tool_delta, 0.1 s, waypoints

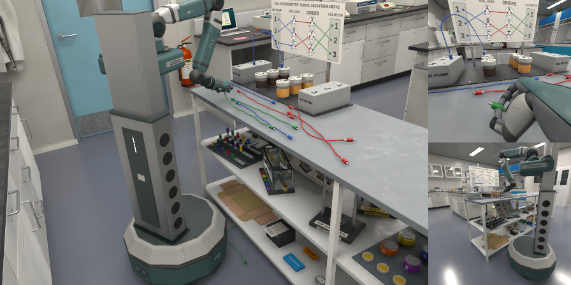R 9 594 1813, 9 74 67, 100 -5 -8, 1, tips 18 35 105, 19 57 107, 7 45 64. Base. Camera 1437, -4 44 90, 100 8 0

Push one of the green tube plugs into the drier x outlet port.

R520508482499495492499t502514492i503486492m500500499 B500500500
